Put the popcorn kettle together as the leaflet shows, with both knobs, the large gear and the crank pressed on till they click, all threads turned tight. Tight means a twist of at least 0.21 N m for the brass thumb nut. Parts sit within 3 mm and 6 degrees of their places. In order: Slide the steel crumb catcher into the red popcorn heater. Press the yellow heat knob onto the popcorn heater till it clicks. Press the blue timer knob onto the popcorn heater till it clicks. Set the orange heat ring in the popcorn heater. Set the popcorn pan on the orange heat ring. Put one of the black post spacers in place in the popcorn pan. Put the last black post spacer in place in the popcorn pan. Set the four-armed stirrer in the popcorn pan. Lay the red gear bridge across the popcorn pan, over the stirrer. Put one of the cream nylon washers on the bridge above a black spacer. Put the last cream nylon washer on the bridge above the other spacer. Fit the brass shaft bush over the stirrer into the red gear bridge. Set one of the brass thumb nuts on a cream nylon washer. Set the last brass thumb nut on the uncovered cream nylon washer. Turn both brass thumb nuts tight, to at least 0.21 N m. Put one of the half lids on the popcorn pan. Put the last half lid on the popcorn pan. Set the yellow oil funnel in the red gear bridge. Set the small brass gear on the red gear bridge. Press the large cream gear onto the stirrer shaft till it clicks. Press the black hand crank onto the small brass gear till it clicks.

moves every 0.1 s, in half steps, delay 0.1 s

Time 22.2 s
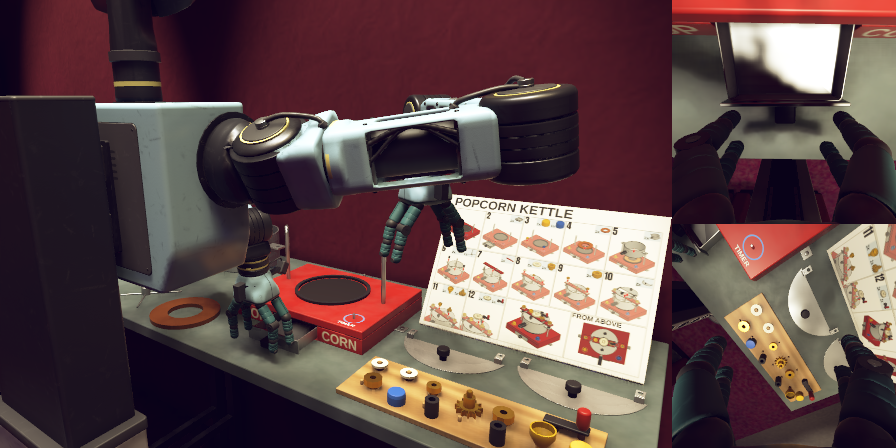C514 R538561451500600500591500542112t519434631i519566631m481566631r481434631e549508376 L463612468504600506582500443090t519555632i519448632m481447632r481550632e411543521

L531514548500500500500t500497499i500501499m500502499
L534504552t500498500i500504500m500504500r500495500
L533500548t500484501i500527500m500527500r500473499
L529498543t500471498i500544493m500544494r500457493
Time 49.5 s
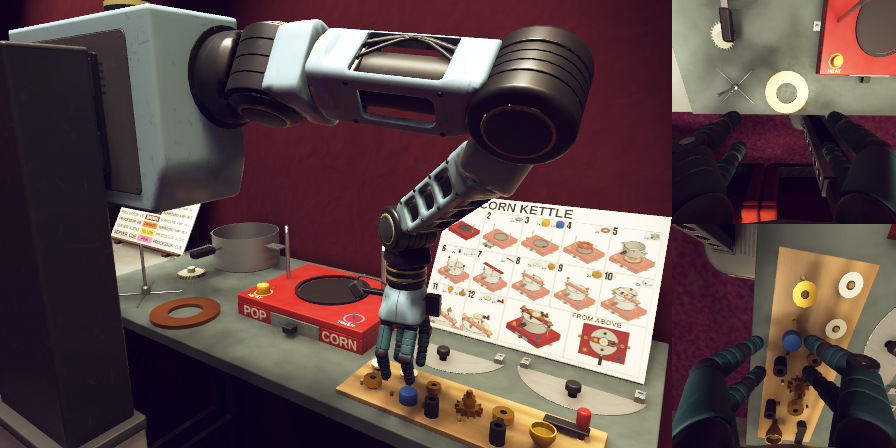C514 R526599421500600500527500596040t518472631i519528631m481528631r481472631e544500361 L414536520500600500582500442085t519551631i519449631m481450631r481550631e339491511

R495498505500368500500
R495498505500368498500
R495496505500366498500
R497496508502366500500
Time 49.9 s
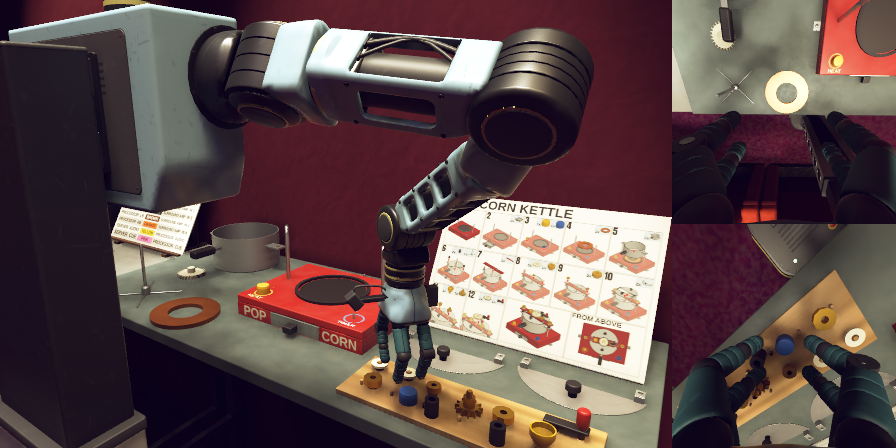C514 R526599422500600501451500587040t518472631i519528631m481528631r481472631e544500362 L414536520500600500582500442085t519551631i519449631m481450631r481550631e339491511

R497496508500368500500
R497498506500368500500e508500512
R497498506500368500500
R497498506500368500500
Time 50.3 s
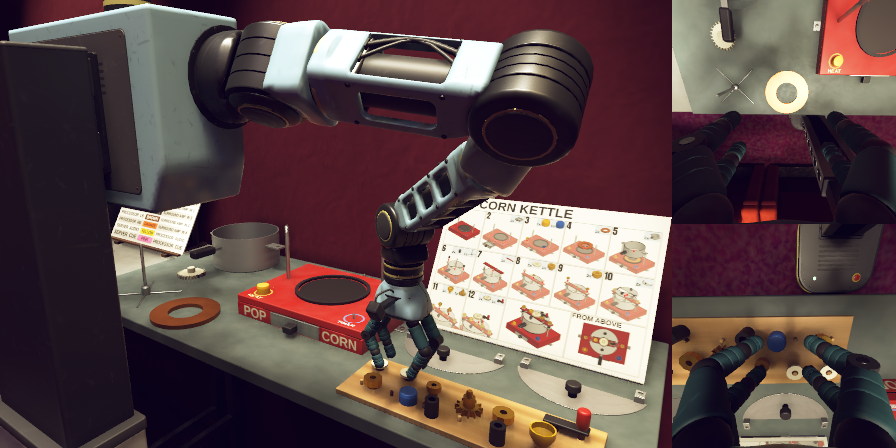C514 R525599423500600501406500535040t518472631i519528631m481528631r481472631e545500363 L414536520500600500582500442085t519551631i519449631m481450631r481550631e339491511

R497498506500368500500
R497498506502368500500
R497498506502368500500
R497498506502372500500
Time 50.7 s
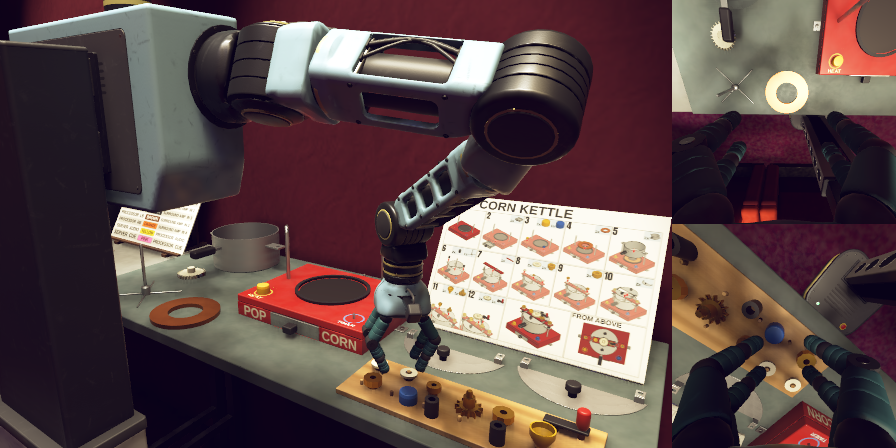C514 R525599424499600501406499466040t518472631i519528631m481528631r481472631e545500364 L414536520500600500582500442085t519551631i519449631m481450631r481550631e339491511

R495498503500380498500
R497498504500400498500
R497498504500420498500
R498498502500450500500
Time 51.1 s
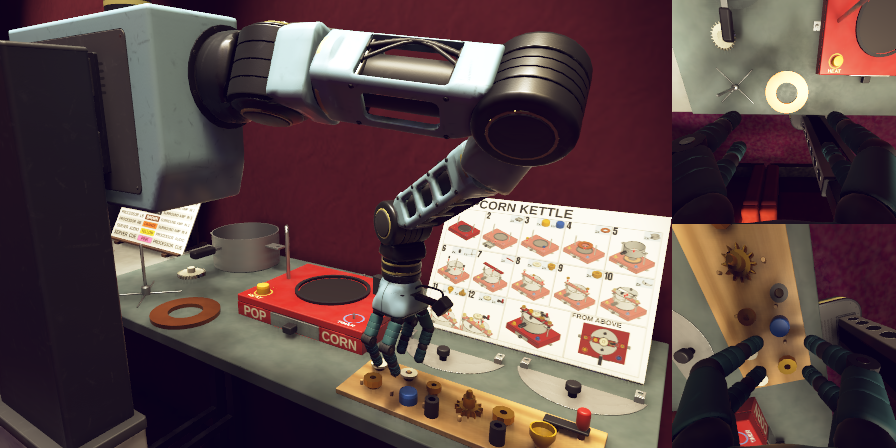C514 R525598425500600500433500426040t518472631i519528631m481528631r481472631e545500365 L414536520500600500582500442085t519551631i519449631m481450631r481550631e339491511

R498498500500472500500
hold
hold
hold
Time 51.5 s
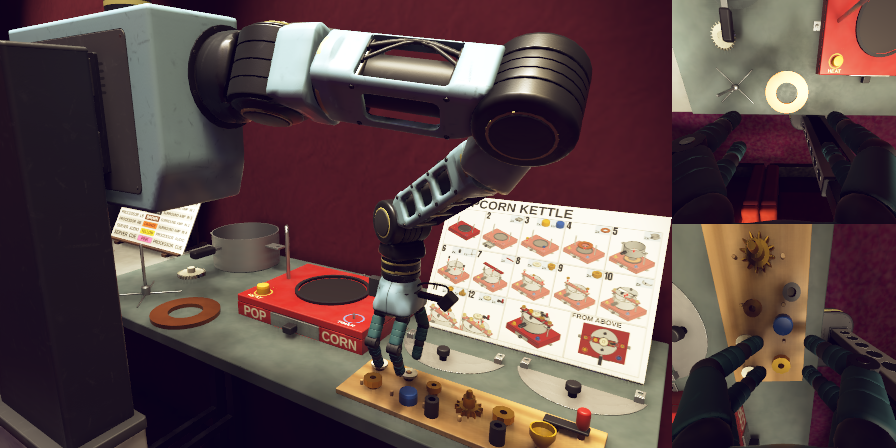C514 R525598425499600500442500418040t518472631i519528631m481528631r481472631e546501365 L414536520500600500582500442085t519551631i519449631m481450631r481550631e339491511

hold
R500518500e508502515
R500538500e512508526
R500558498e515516543
R500566498
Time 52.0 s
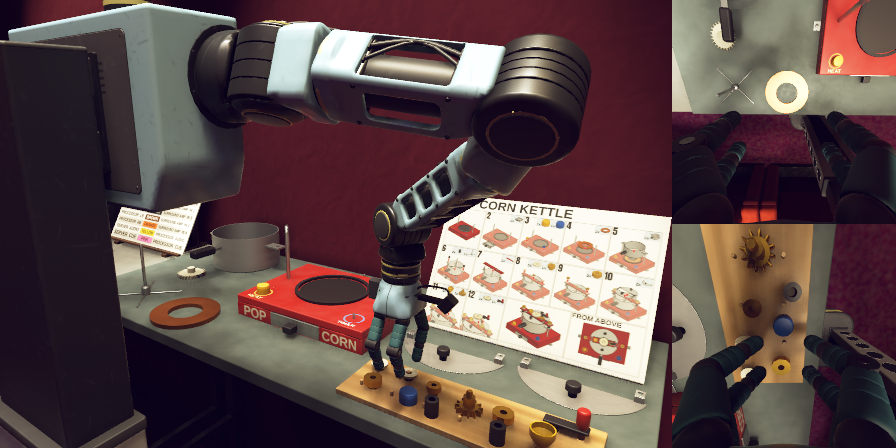C514 R525601425499600500442500418040t518472631i519528631m481528631r481472631e547502368 L414536520500600500582500442085t519551631i519449631m481450631r481550631e339491511

R500560498
R500550498
R498532498
hold
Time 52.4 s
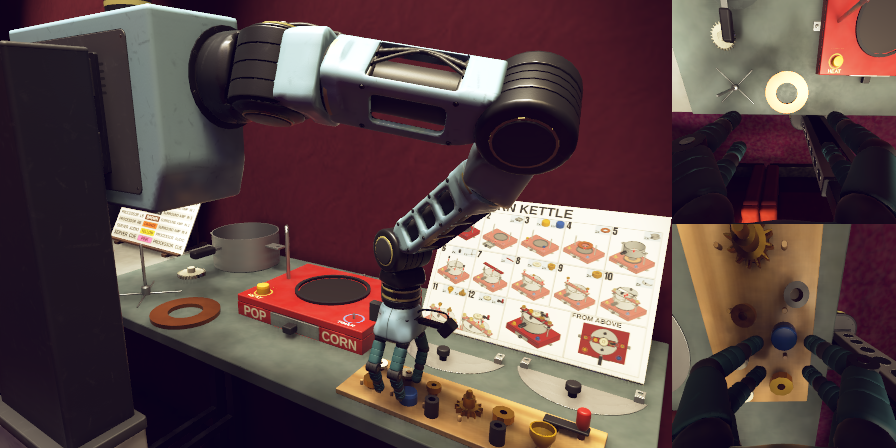C514 R525611425499600500442500418040t518472631i519528631m481528631r481472631e548504374 L414536520500600500582500442085t519551631i519449631m481450631r481550631e339491511

hold
hold
hold
Rt500506500i500495500m500494500r500505501
Rm500490500r500510501
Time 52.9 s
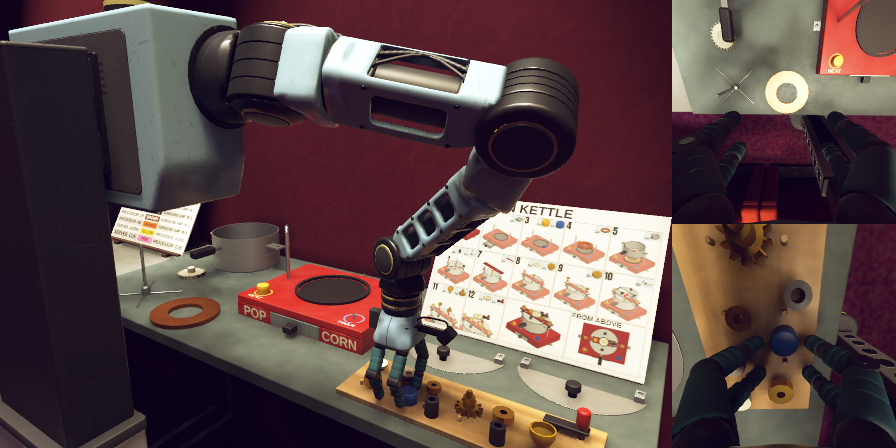C514 R525612425499600500442500418038t518473631i519527631m481527631r481473631e548505374 L414536520500600500582500442085t519551631i519449631m481450631r481550631e339491511

Rt500506500i500495500m500495500
Rt500506500i500495500m500495500r500506500
Ri500495500m500497500
Rt500501499i500499499m500499499r500502499
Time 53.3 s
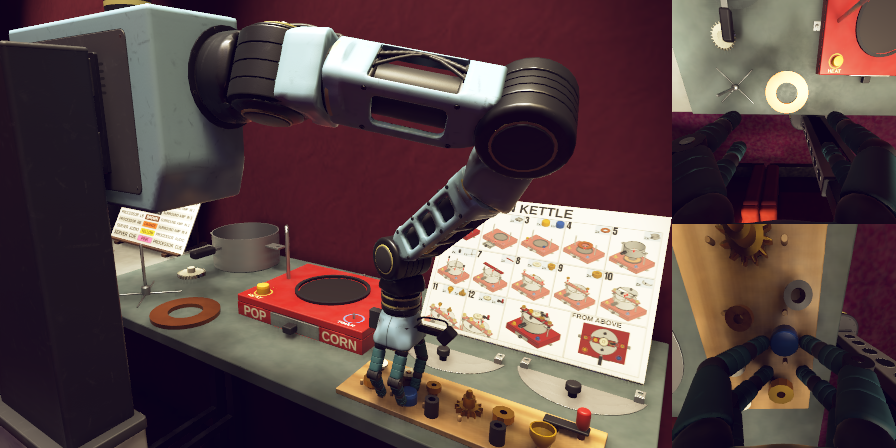C514 R525612425499600500442500418027t518479632i519523632m481520631r481481632e548505374 L414536520500600500582500442085t519551631i519449631m481450631r481550631e339491511

Rt500505498i500492497m500494498r500508497
Rt500509497i500486495m500488496r500514495
Rt500511496i500482494m500485495r500516494
R498496500i500483495
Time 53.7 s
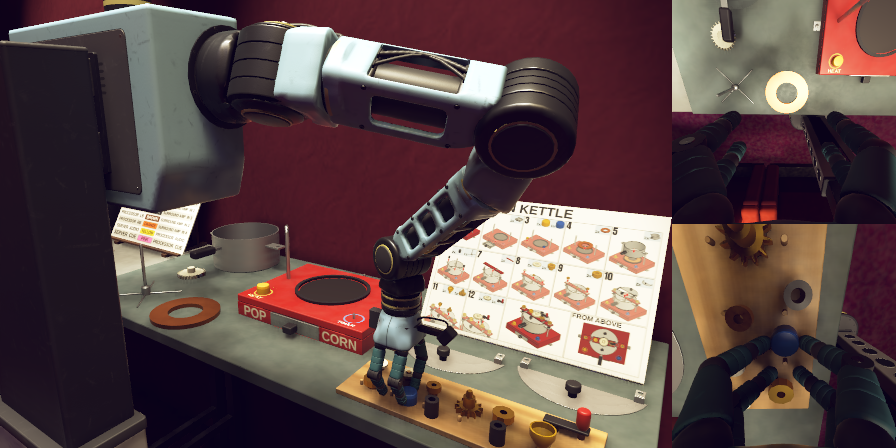C514 R525612425499600500442500418025t518480631i519521631m481513629r481490628e548505374 L414536520500600500582500442085t519551631i519449631m481450631r481550631e339491511

R498480500t500511496i500483494m500493497r500507497
R498460502
R496442510i500482494
R493434519
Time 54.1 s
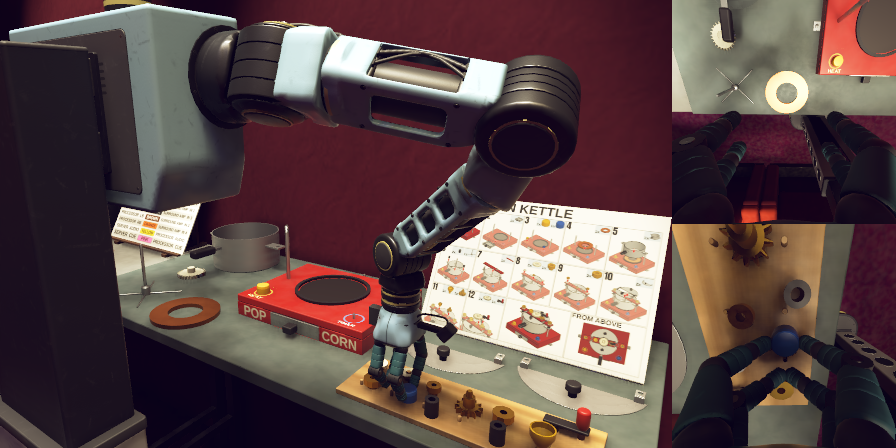C514 R525607426500600500442500418024t518481630i519521631m481508627r481495627e548503371 L414536520500600500582500442085t519551631i519449631m481450631r481550631e339491511

R483440540
R476450561
R467464588
R462472609
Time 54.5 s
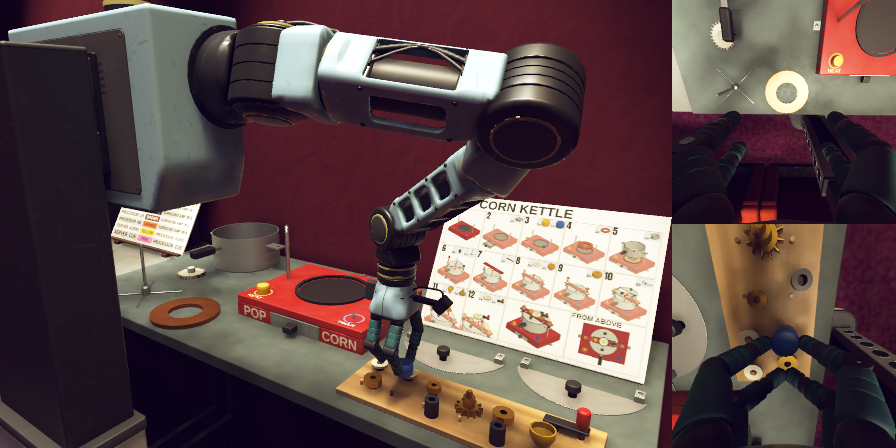C514 R522599433500600500442500418024t518481630i519521631m481508627r481495627e549503375 L414536520500600500582500442085t519551631i519449631m481450631r481550631e339491511

R455476622
R452478628
R450478630
R450478630
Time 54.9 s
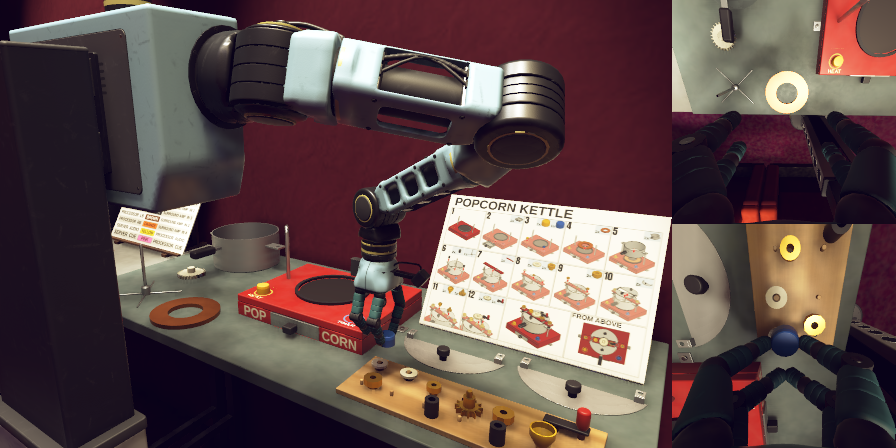C514 R516596450500600500442500418024t518481630i519521631m481508627r481495627e551506395 L414536520500600500582500442085t519551631i519449631m481450631r481550631e339491511

R450478628
R453480622
R460490607
R467504586
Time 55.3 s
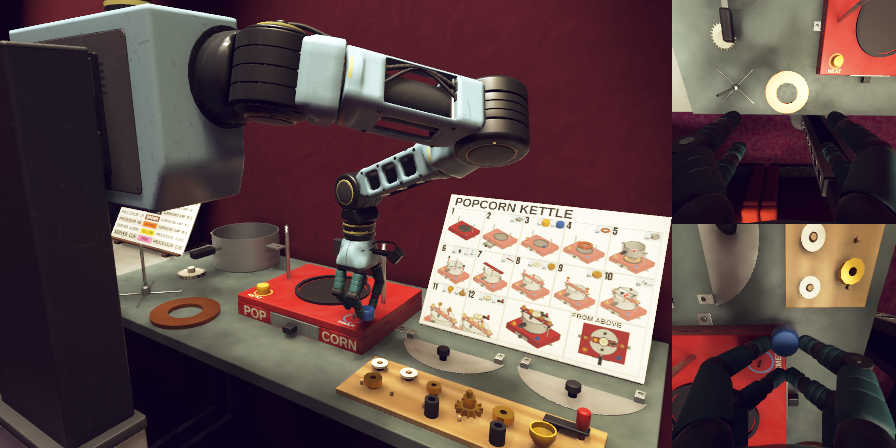C514 R508593472499600499442499418024t518481630i519521631m481508627r481495627e548508414 L414536520500600500582500442085t519551631i519449631m481450631r481550631e339491511

R476518559
R484528536
R493524519
hold
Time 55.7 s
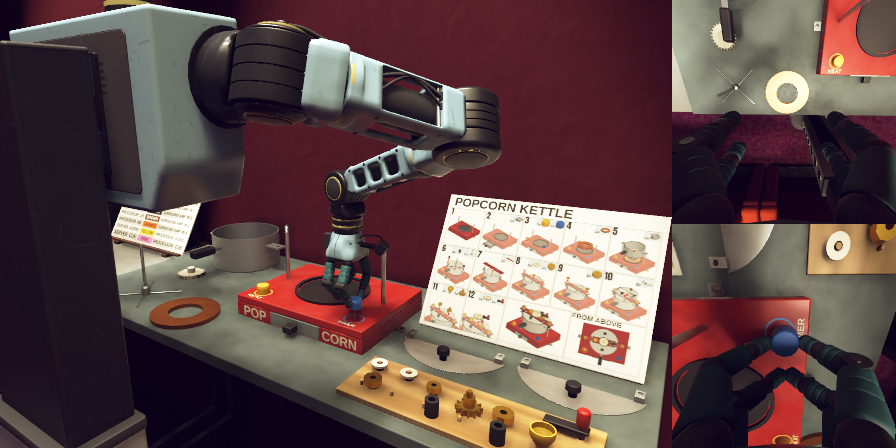C514 R505597480499600500442499418024t518481630i519521631m481508627r481495627e544511421 L414536520500600500582500442085t519551631i519449631m481450631r481550631e339491511

hold
R500502498
hold
hold
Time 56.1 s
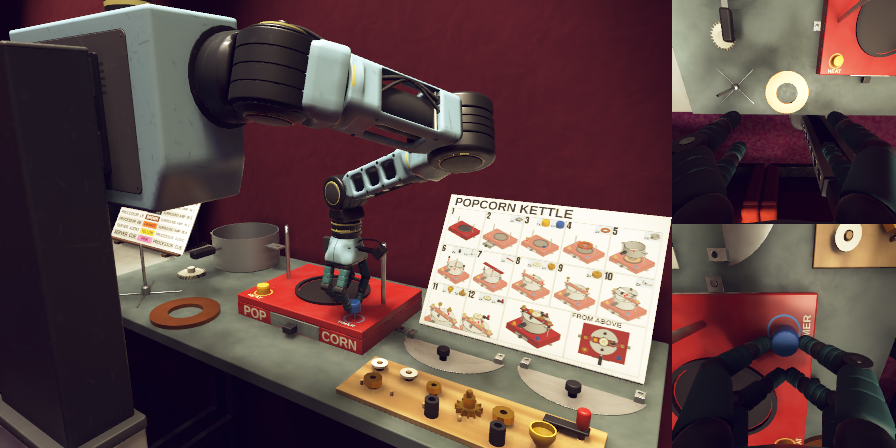C514 R505597480499600500442500418024t518481630i519521631m481508627r481495627e544512422 L414536520500600500582500442085t519551631i519449631m481450631r481550631e339491511

hold
hold
R501498496
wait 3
R502500498500500498500
R502502498
R502506500
R500510498500500498500
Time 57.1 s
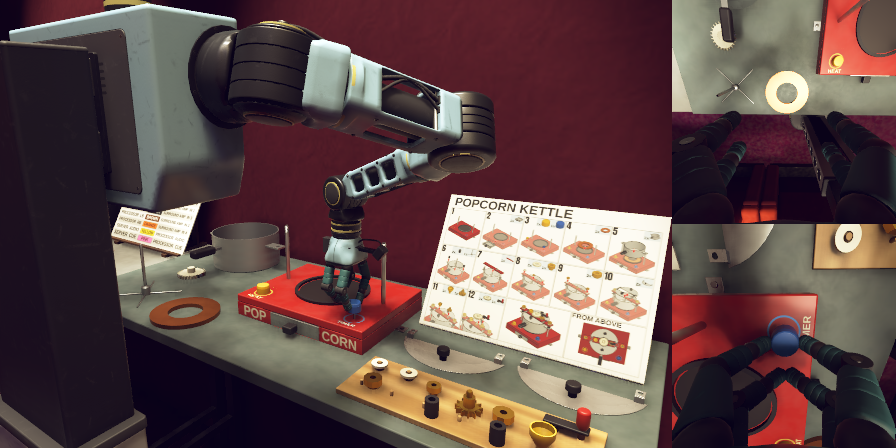C514 R505598480500600500442500418024t518481630i519521631m481508627r481495627e544512422 L414536520500600500582500442085t519551631i519449631m481450631r481550631e339491511

R500514498
R500514498
R500510498
hold
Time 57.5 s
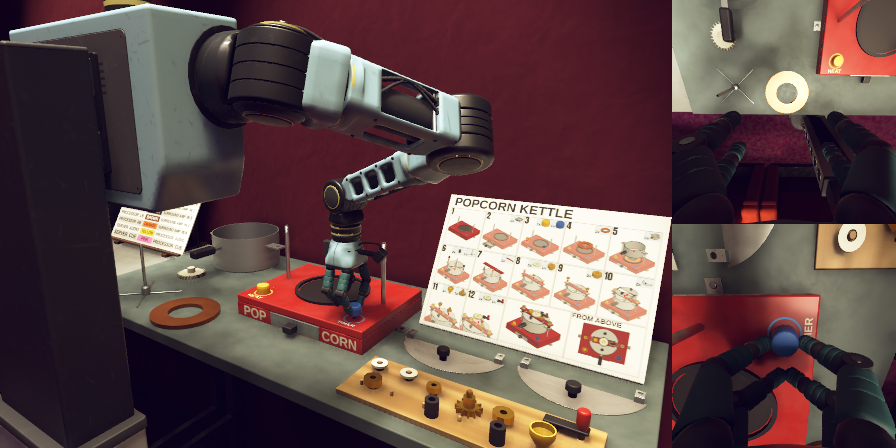C514 R505600480501600500442501418024t518481630i519521631m481508627r481495627e543513422 L414536520500600500582500442085t519551631i519449631m481450631r481550631e339491511

hold
hold
R498506498t500513496i500478491m500492496r500508496
R500512498t500519492i500468485m500483490r500517490
